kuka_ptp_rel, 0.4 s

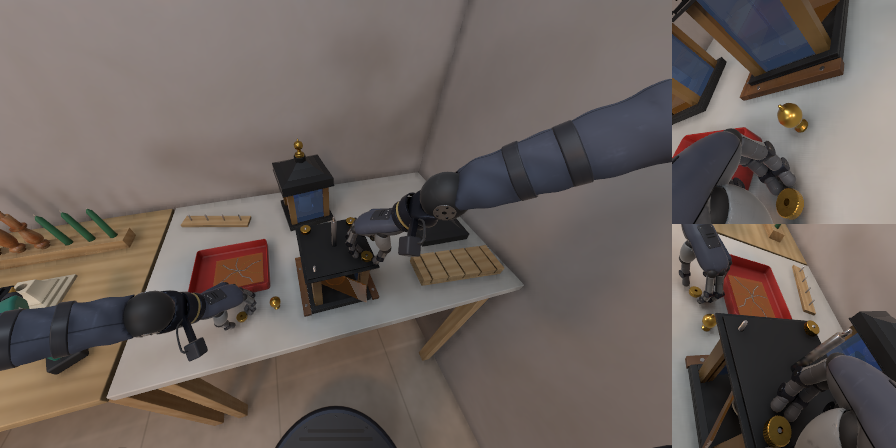R joints 136 28 -146 123 104 -11 14, 445 -68 181, 0 0 -100, 50 87 0, 31, tips 15 24 124, 24 70 125, 6 69 125, -10 41 66, -21 39 60. L joints 86 79 -124 132 34 -30 41, 375 244 15, 2 1 -100, -78 63 -1, 34, tips 15 -23 124, 23 -72 125, 6 -72 125, -10 -40 66, -21 -39 60. Torso joints 696. Base. Head 0 45. Camera 131 1 590, 71 0 -70, 0 -100 0

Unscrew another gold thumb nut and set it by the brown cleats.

R: PTP_REL {A1 -7.00, A2 6.14, A3 12.02, A4 5.21, A5 -37.74, A6 -21.13, A7 49.40}
R: GRIP(30.1)
L: PTP_REL {A1 0.10, A2 0.12, A3 -0.06, A4 0.01, A5 0.17, A6 0.08, A7 -0.20}
L: GRIP(34.6)
